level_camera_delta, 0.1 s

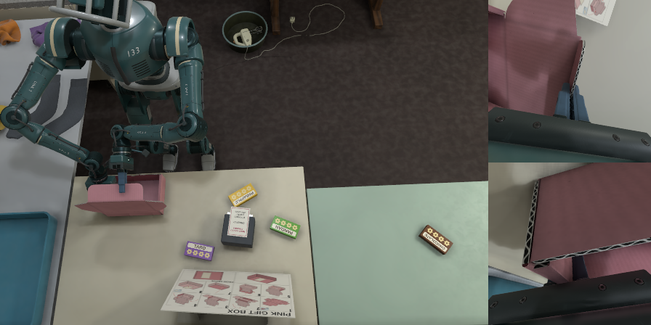R -653 1489 422, 1 84 -55, 100 0 2, 9. L -512 1279 409, 3 28 -96, 0 -96 -28, 3. Base. Camera 1512, -5 93 37, 100 5 0

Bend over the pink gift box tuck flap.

R499502500499501500491 L499499509506499500525 B500500500
